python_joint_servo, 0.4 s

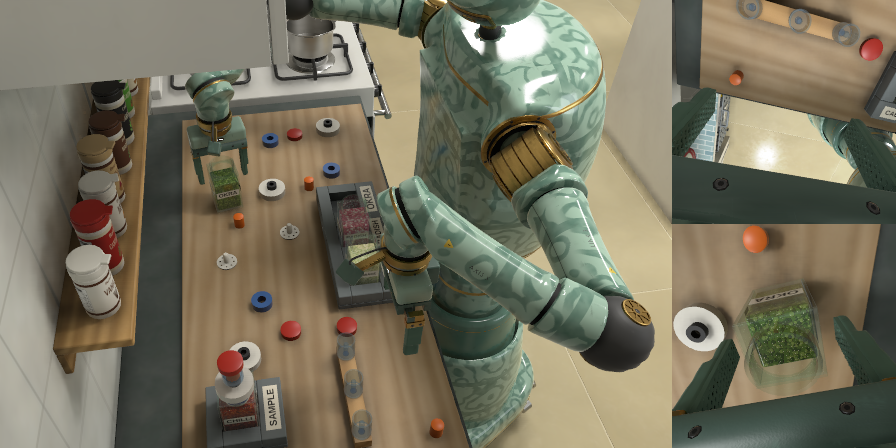R joints 102 23 -108 79 -108 90 -73, 547 -132 98, 0 0 -100, 99 16 0, 82. L joints 144 92 -115 131 157 -138 94, 301 396 241, -1 0 -100, 0 -100 0, 110. Torso joints 352. Base. Camera 499 969 1037, -12 -69 -71, -98 18 0
right.servo_j([1.784, 0.409, -1.888, 1.375, -1.885, 1.569, -1.267])
right.gripper.move(0.082)
left.servo_j([2.514, 1.605, -2.014, 2.282, 2.739, -2.416, 1.645])
left.gripper.move(0.110)
torso.move(0.352)
base.move(0.000, 0.000, 0.000)

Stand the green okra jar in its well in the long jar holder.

right.servo_j([1.784, 0.410, -1.889, 1.376, -1.884, 1.570, -1.267])
right.gripper.move(0.042)
